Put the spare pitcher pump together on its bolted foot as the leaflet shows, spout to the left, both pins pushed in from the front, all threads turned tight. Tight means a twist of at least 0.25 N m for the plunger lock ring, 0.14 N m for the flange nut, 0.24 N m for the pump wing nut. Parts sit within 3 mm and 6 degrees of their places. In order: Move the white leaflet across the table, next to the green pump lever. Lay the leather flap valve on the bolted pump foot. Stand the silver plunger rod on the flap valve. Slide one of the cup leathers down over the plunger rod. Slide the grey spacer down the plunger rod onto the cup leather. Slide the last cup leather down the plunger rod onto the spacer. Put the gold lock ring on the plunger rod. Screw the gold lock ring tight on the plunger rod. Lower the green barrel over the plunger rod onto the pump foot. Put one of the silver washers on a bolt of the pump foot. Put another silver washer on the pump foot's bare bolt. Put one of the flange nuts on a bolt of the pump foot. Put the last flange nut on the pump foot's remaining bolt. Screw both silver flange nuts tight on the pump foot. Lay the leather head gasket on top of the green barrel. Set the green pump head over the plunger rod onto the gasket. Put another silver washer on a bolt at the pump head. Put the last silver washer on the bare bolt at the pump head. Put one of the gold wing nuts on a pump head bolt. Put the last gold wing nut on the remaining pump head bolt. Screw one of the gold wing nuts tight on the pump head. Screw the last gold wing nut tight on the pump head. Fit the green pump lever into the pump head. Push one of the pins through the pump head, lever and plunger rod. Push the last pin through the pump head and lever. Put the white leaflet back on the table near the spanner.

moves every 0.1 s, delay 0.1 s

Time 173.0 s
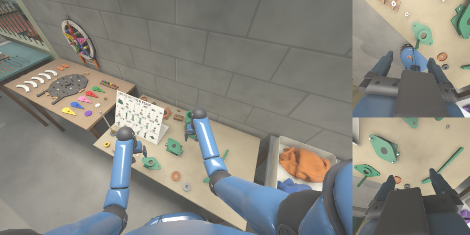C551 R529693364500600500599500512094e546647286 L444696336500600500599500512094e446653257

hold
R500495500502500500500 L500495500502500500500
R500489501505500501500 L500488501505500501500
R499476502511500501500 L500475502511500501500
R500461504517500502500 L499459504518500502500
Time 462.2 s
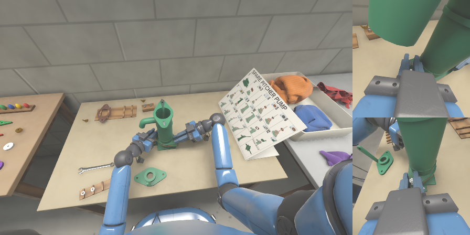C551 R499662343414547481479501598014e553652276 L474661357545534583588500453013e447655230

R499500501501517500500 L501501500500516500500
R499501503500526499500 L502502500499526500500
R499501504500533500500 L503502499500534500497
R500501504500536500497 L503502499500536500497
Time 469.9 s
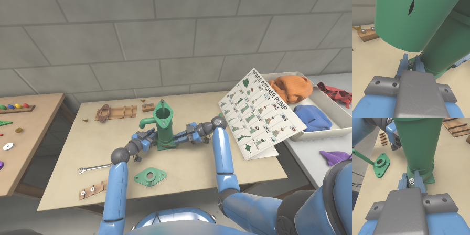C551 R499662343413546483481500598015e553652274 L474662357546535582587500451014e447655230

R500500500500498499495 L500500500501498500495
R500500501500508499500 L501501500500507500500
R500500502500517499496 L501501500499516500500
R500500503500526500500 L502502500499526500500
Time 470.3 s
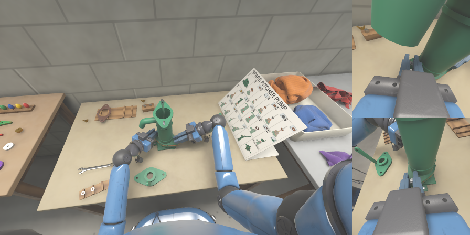C551 R499662343412547492491500600012e553653270 L474662357554534577582499443012e447656233

R500501504500533500500 L502502499500534500497
R500501504500537500500 L502501499501537500497
R500501504500537500500 L502501499501537501497
R501502504499536500500 L502501498500536501497
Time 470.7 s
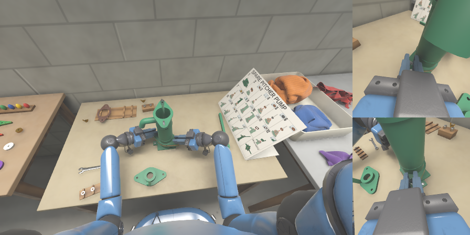C551 R499662345421547539544500590012e554656245 L474662356586534538541500409012e442653257

R502502503499535500510 L501501498500535500510
R502501502500528500507 L500501498500529500507
R501501501500520500500 L500500499500521500500
R500500501500510501500 L500500500500511500500
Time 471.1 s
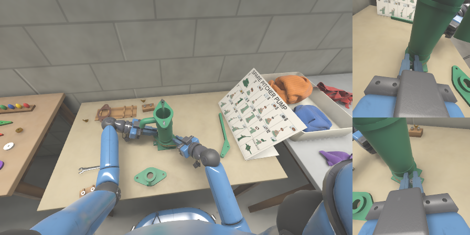C551 R500662345445547569578500562015e560654233 L475662355594533497497500400012e437644279

R499500500500501501500 L500500500500501500500
R500500499500492500500 L500500500501492501500
R499500498500484500500 L500500501501484501500
R498500498499474500500 L500500502500474500500
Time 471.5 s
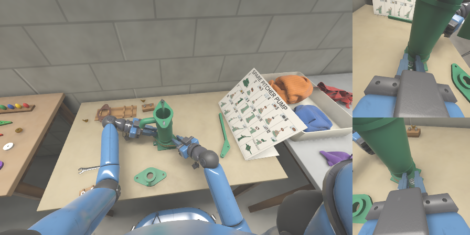C551 R500662345441547565574500567019e560654232 L475662355594534503503500400019e437645277

R498501498499467500500 L500500503500466500500
R498499498500463500500 L499500503500463500500
R498499497500462500500 L499499502500463499500
R499499497500463500500 L499500502500463499500
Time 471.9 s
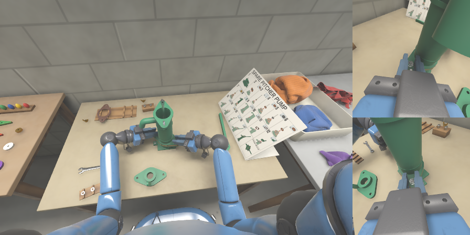C551 R499662344415547522526500597019e553655254 L475662357577535554558500418019e445655247

R500499497500464500495 L498500502500465500495
R501500498500471500500 L498499501501471500500
R501500499499479500500 L498499500501479500500
R500500499499489499500 L499500500500489499500
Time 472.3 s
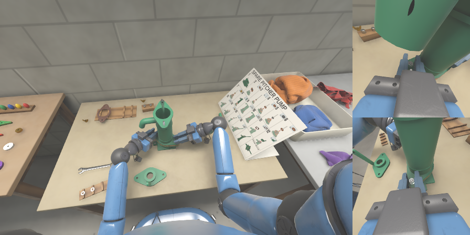C551 R499662343413546484481500598019e553652274 L474662357546534582587500451019e447655230

R499500499500498499500 L500500500500498500500
R499500501501508500495 L501501500500508500495
R499500502500517500500 L501501500500516500500
R499501503500526500500 L502501499500526500500
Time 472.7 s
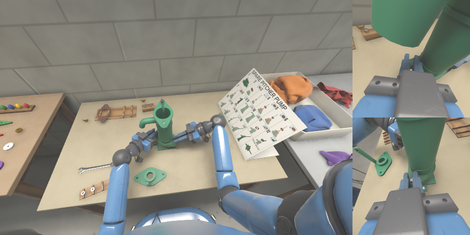C551 R499662343412547492491500600012e553653270 L474662357554534577582500443013e447656233

R499501504500533500500 L502501499500533500500
R499501504500537499497 L502501499500536500497
R500501504500537499497 L502501499500537500497
R501501504500537500505 L502501498500537500497
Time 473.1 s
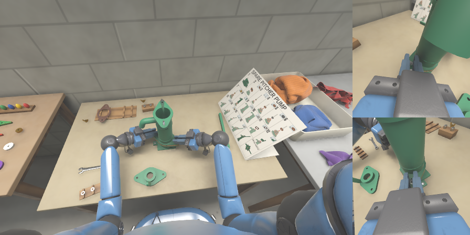C551 R499662344419548533537500593012e553656252 L474662356583534544547499412012e444655250

R501501503499535501510 L501501498500535501507
R501501502500528501506 L500500498500528501500
R501500501500520501500 L500500499500519500500
R500500501500510500500 L500500500500510500500
